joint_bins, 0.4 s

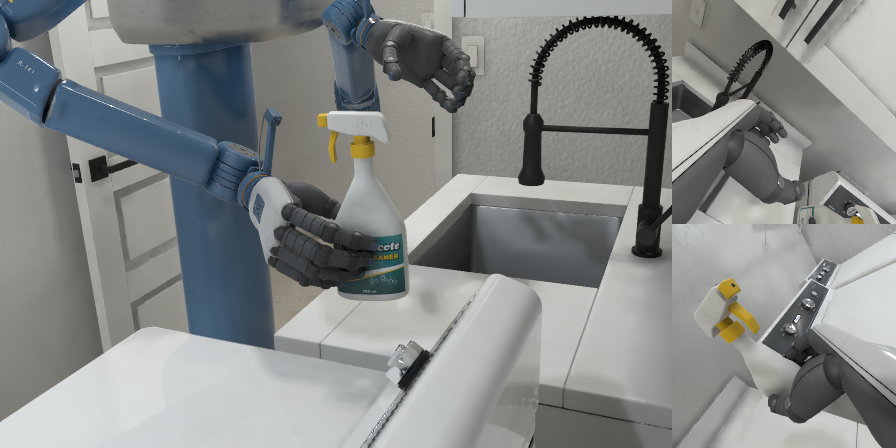R joints -44 52 -8 119 121 53 11, 482 -513 172, 92 22 -33, 23 -97 -1, 50, tips 21 29 176, 30 100 178, 6 101 178, -18 101 173, -39 97 155. L joints 3 7 -63 131 -34 -72 123, 473 -213 355, 41 -84 -35, -85 -49 20, 91, tips 21 -10 177, 30 -122 178, 6 -123 178, -17 -125 173, -39 -126 155. Torso joints 698. Camera 891 -1422 537, -42 85 -32, 90 43 -5

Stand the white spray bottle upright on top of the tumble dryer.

109 131 154 114 139 131 145 65 128 128 128 128 128 128 128 128 128 128 128 128 128 128 128 128 128 128 128 128 128 128 170 128 128 128 128 128 128 128 128 128 128 129 128 128 128 128 128
